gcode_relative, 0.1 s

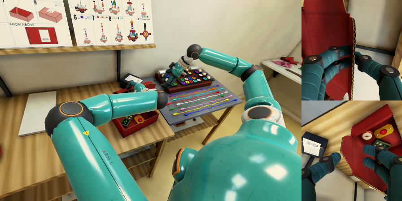R 527 -312 239, 38 24 -89, -73 67 -12, 36, tips 0 -27 145, 12 26 147, -12 26 146. L 572 -91 253, 89 -13 -44, 43 -8 90, 0, tips 0 7 145, 12 -8 145, -12 -7 145. Base. Camera 137 271 701, 46 -59 -66, -69 -71 15

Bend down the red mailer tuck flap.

T1 G91 G1 X0.0 Y0.0 Z0.0 A0.0 B0.0 C0.0 S35.9
T2 M100 (thumb) 0.0 10.0 5.0
T2 M100 (index) 0.0 -7.0 3.0
T2 M100 (middle) 0.0 -7.0 3.0
